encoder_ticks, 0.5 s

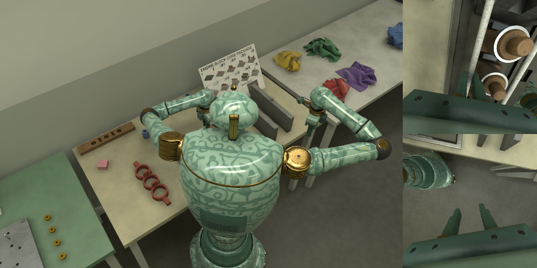R joints 105 75 -81 129 149 -129 33, 349 -327 1108, 0 -2 -100, 93 -36 1, 42. L joints 70 41 -71 108 113 -120 59, 447 183 941, 0 0 -100, -69 -72 0, 12. Torso joints 349. Base. Camera -687 -74 2221, 63 16 -76, 20 -98 -4
3248,2905,1123,3515,3739,579,2421,42,2842,2515,1243,3278,3328,685,2724,12,349,0,0,2048

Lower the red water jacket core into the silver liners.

3248,2905,1123,3515,3739,579,2421,42,2842,2517,1243,3279,3329,685,2724,27,349,0,0,2048
